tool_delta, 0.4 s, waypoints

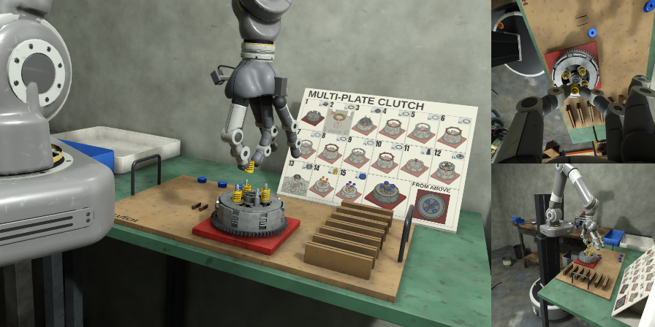R 22 196 805, 0 100 1, 66 -1 75, 13, tips 0 -16 176, 30 110 169, 0 21 178, -30 107 169. Camera 360, 2 25 97, 100 -7 0

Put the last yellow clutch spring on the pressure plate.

R469496513500500525487t500505498i500504497m500493498r500498501
